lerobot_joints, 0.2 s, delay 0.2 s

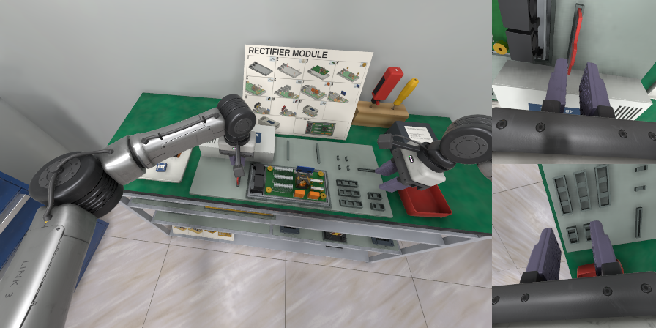R joints 58 77 -51 115 97 -87 -40, 436 -389 151, 7 27 -96, 97 -24 0, 36. L joints 84 11 -86 80 84 -92 56, 563 -12 106, 0 0 -100, 21 98 0, 18. Torso joints 278. Camera 230 -6 584, 55 -5 -84, -9 -100 0
{"right_j1.pos": 57.5, "right_j2.pos": 76.9, "right_j3.pos": -50.7, "right_j4.pos": 114.5, "right_j5.pos": 97.1, "right_j6.pos": -87.3, "right_j7.pos": -40.4, "right_grip.pos": 38, "left_j1.pos": 84.1, "left_j2.pos": 11.4, "left_j3.pos": -85.5, "left_j4.pos": 79.7, "left_j5.pos": 83.7, "left_j6.pos": -92.1, "left_j7.pos": 55.8, "left_grip.pos": 19, "t1.pos": 278.0}

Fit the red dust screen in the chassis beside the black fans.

{"right_j1.pos": 57.6, "right_j2.pos": 76.8, "right_j3.pos": -50.7, "right_j4.pos": 114.5, "right_j5.pos": 97.1, "right_j6.pos": -87.4, "right_j7.pos": -40.4, "right_grip.pos": 38, "left_j1.pos": 81.9, "left_j2.pos": 11.4, "left_j3.pos": -86.5, "left_j4.pos": 79.6, "left_j5.pos": 81.8, "left_j6.pos": -90.3, "left_j7.pos": 55.9, "left_grip.pos": 19, "t1.pos": 278.1}
